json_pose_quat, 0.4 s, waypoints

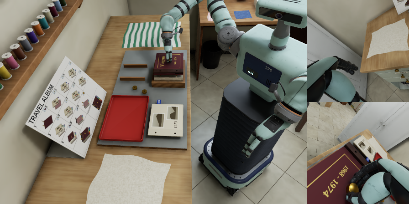R 317 -421 1021, 3 3 -100, 64 77 4, 16, tips 12 23 104, 20 51 105, 5 52 105. L 497 259 1205, 0 0 -100, -100 0 0, 81, tips 13 10 103, 18 -89 104, 3 -90 105. Base. Camera 903 391 1798, -32 -58 -75, -82 56 -8
{"right": {"position": [0.317, -0.421, 1.021], "rotation": [0.008, 0.340, 0.940, 0.021], "gripper": 0.016, "thumb": [0.012, 0.023, 0.104], "index": [0.020, 0.051, 0.105], "middle": [0.005, 0.052, 0.105]}, "left": {"position": [0.497, 0.259, 1.205], "rotation": [0.001, 0.708, -0.706, 0.000], "gripper": 0.081, "thumb": [0.013, 0.010, 0.103], "index": [0.018, -0.089, 0.104], "middle": [0.003, -0.090, 0.105]}, "base": [0.000, 0.000, 0.000]}

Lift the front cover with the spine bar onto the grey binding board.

{"right": {"position": [0.317, -0.421, 1.043], "rotation": [0.008, 0.340, 0.940, 0.022], "gripper": 0.001, "thumb": [0.014, 0.043, 0.097], "index": [0.018, 0.041, 0.102], "middle": [0.005, 0.042, 0.101]}, "left": {"rotation": [0.001, 0.708, -0.707, 0.000]}}
